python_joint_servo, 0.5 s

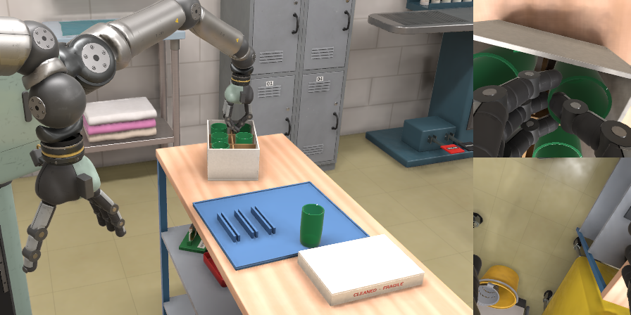R joints 130 19 -105 118 -71 32 100, 409 -36 1052, 0 0 -100, 0 100 0, 126, tips 0 -75 145, 23 74 147, 0 74 147, -23 74 147. L joints 30 108 -116 52 -13 55 -55, -35 868 844, -4 -5 -100, 60 80 -7, 0, tips 0 6 144, 23 -1 144, 0 -9 147, -23 1 143. Torso joints 688. Base. Camera 1080 -439 1569, -58 69 -44, 75 66 3
right.servo_j([2.261, 0.330, -1.824, 2.056, -1.238, 0.566, 1.739])
right.gripper.move(0.126)
right.move_thumb(0.000, -0.075, 0.145)
right.move_index(0.023, 0.074, 0.147)
right.move_middle(0.000, 0.074, 0.147)
right.move_ring(-0.023, 0.074, 0.147)
left.servo_j([0.520, 1.885, -2.032, 0.908, -0.219, 0.967, -0.957])
left.gripper.move(0.000)
left.move_thumb(0.000, 0.006, 0.144)
left.move_index(0.023, -0.001, 0.144)
left.move_middle(0.000, -0.009, 0.147)
left.move_ring(-0.023, 0.001, 0.143)
torso.move(0.688)
base.move(0.000, 0.000, 0.000)

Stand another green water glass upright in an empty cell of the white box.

left.servo_j([0.521, 1.885, -2.033, 0.908, -0.218, 0.967, -0.957])
left.gripper.move(0.007)
left.move_thumb(0.000, 0.011, 0.144)
left.move_index(0.023, -0.006, 0.145)
left.move_middle(0.000, -0.013, 0.147)
left.move_ring(-0.023, -0.004, 0.144)
